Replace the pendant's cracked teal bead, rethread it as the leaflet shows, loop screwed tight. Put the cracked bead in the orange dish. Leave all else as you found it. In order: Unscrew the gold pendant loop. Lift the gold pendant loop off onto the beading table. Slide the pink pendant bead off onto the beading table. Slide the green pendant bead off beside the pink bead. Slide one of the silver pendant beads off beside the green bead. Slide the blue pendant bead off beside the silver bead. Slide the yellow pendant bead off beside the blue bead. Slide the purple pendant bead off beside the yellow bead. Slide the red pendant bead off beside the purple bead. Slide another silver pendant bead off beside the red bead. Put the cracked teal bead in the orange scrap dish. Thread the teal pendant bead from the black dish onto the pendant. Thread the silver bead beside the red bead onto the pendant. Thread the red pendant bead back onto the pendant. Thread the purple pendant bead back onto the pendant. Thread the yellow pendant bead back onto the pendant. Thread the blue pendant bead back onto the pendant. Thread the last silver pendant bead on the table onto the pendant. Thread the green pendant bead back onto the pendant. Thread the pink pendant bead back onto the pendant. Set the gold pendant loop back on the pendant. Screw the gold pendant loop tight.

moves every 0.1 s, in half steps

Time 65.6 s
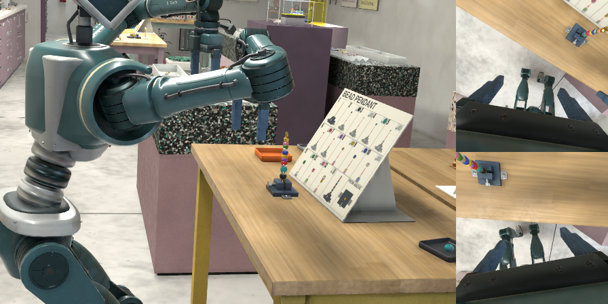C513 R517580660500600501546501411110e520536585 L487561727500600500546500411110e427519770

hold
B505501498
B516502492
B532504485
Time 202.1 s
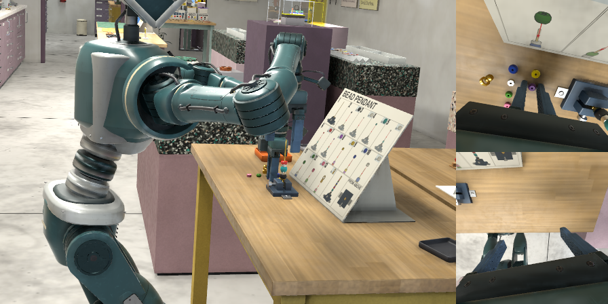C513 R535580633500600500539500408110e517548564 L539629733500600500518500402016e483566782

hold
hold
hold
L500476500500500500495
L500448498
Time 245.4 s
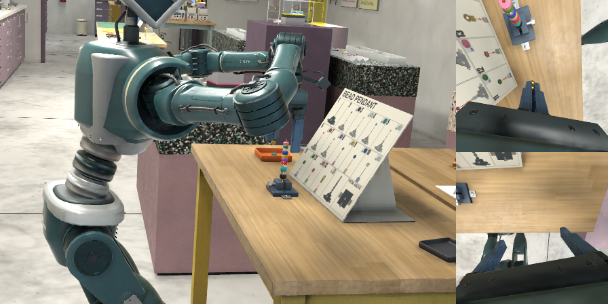C513 R535580633500600500539500408110e517548564 L539597735500600500404500527004e482554784

L515422416500464500500
L515434410500464500500
L518452403500464500500
L518470403500466500500
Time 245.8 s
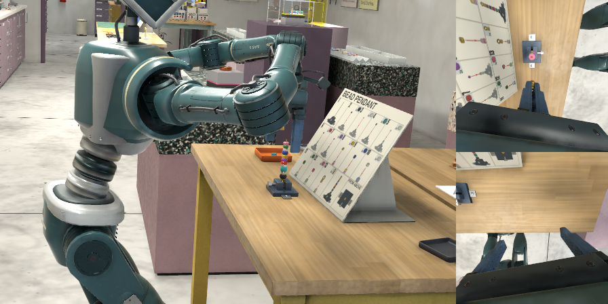C513 R535580633500600500539500408110e517548564 L543584716500600500400500501004e491546771

L514488422500466500500
L510498447500470500500
L505502473500480500500
L502502489500490498500
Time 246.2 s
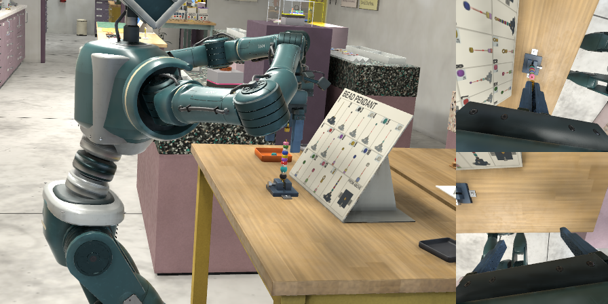C513 R535580633500600500539500408110e517548564 L544584706500600501401500483004e496544761

hold
L500500500
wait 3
L500510500
L500518500
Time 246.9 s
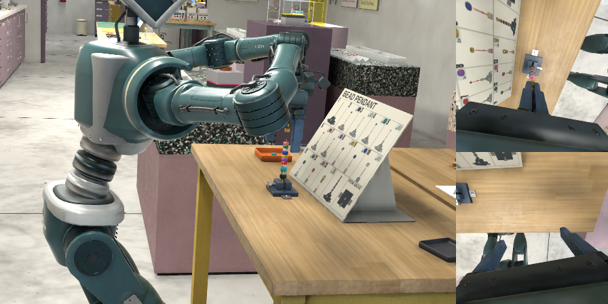C513 R535580633500600500539500408110e517548564 L544584706501600500402501483004e496544761

L500522500
L500518500
L500514500
L500512502
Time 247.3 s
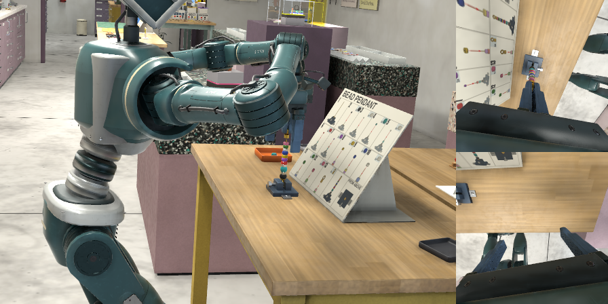C513 R535580633500600500539500408110e517548564 L544588706500600500402500483004e496546761

L500510502
L500510500
hold
hold
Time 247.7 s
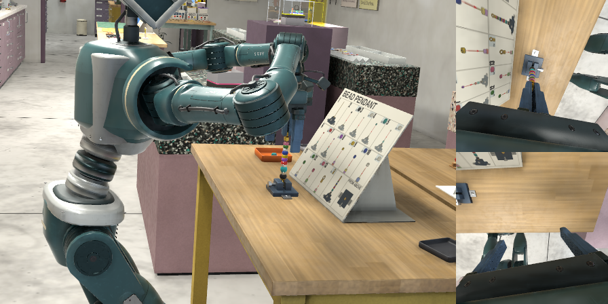C513 R535580633500600500539500408110e517548564 L544590706500600500402501483004e496547762

L500502500500544500500
L500502500500588500500
L500502500500610500500
L500502500500610500500
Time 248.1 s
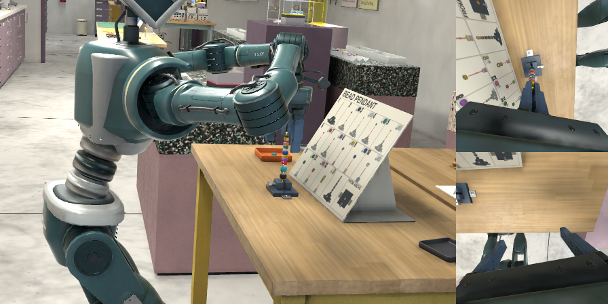C513 R535580633500600500539500408110e517548564 L544590706500600500405500531004e496547762

L500502500500612500500
L500502500500612500500
L500502500500610500500
L500502500500612500500
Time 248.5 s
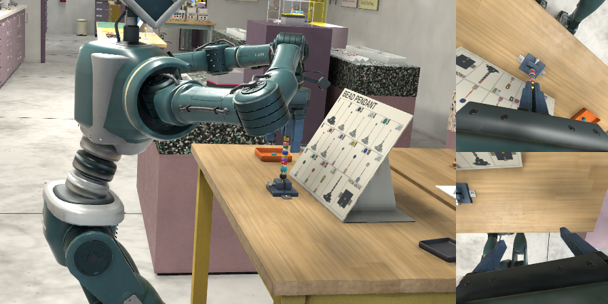C513 R535580633500600500539500408110e517548564 L545590706500600500456500590004e496548761

L500502500500612500500
L500502500500610500500
L500502500500610500500
L500502500500610500500
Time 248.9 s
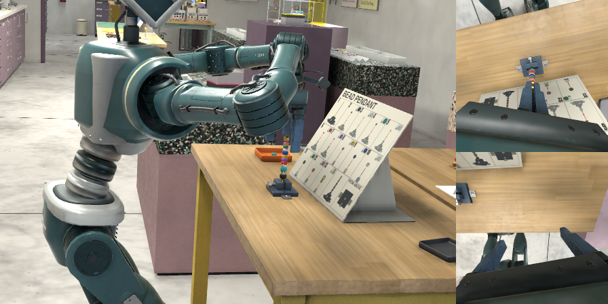C513 R535580633500600500539500408110e517548564 L545590706500600500533500594004e496549761

L500502500500610500500
L500502500500610500500
L500502500500612500500
L500502500500610500500
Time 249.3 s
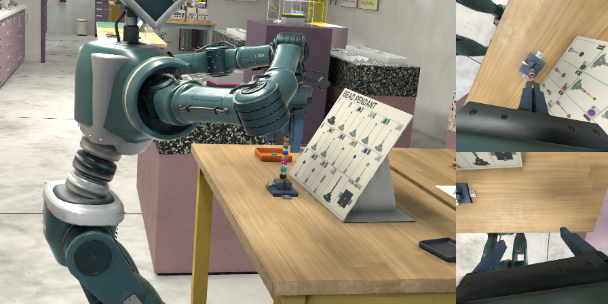C513 R535580633500600500539500408110e517548564 L544590706500600500591500543004e497550761

L500502502500610500500
L500502502498612500500
L500502502498612500500
L500502502500610500500
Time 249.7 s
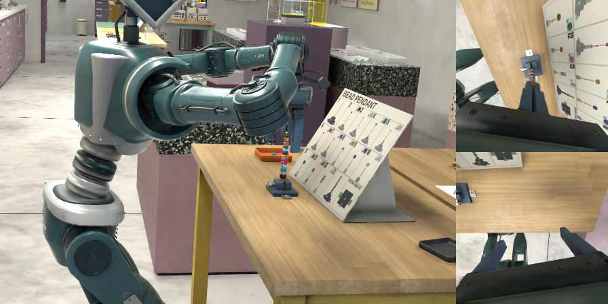C513 R535580633500600500539500408110e517548564 L544590706500600500594500465004e497550761

L500502500500610500500
L500502500500610500500
L500502500500610500500
L502502500500612500500e496488503
